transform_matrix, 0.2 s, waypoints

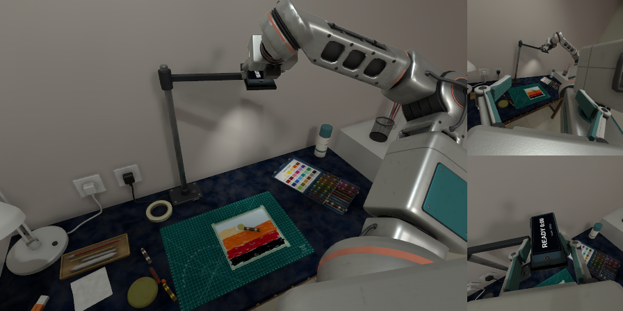R 447 -685 1259, 37 -72 -58, -89 -46 -1, 72. L 328 98 1317, 11 -98 -18, -99 -13 10, 144. Camera 252 -23 1512, 30 -72 -62, -92 -38 0
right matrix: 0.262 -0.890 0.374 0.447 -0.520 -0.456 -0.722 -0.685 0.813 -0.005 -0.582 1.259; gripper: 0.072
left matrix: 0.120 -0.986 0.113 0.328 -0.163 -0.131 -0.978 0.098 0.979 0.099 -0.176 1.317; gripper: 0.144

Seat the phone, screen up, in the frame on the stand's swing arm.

right matrix: 0.260 -0.891 0.373 0.447 -0.520 -0.455 -0.723 -0.685 0.813 -0.006 -0.582 1.252; gripper: 0.053
left matrix: 0.120 -0.986 0.113 0.328 -0.163 -0.132 -0.978 0.099 0.979 0.099 -0.176 1.317
